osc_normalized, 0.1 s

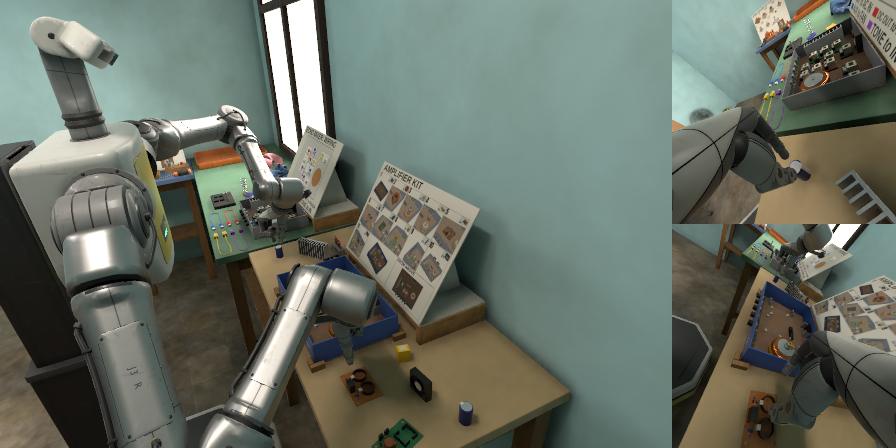R 422 -277 97, 1 -1 -100, 34 94 -1, 29, tips 13 19 134, 16 82 135, 7 47 80, -11 43 71. L 424 319 70, 0 0 -100, 51 -86 0, 6, tips 16 -35 135, 17 -67 135, 7 -47 80, -11 -43 71. Base. Camera 214 -849 684, 31 84 -44, 92 -38 -8

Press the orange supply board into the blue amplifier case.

[-0.013, -0.043, -0.046, -0.001, 0.000, 0.152, 0.44, 0.000, 0.000, 0.000, 0.000, 0.000, 0.000, 0.000, 0.000, 0.000, 0.000, 0.000, 0.000, 0.000, 0.000, 0.000, 0.000, 0.000, 0.000, 0.88, 0.000, 0.000, 0.000, 0.000, 0.000, 0.000, 0.000, 0.000, 0.000, 0.000, 0.000, 0.000, 0.000, 0.000, 0.000]
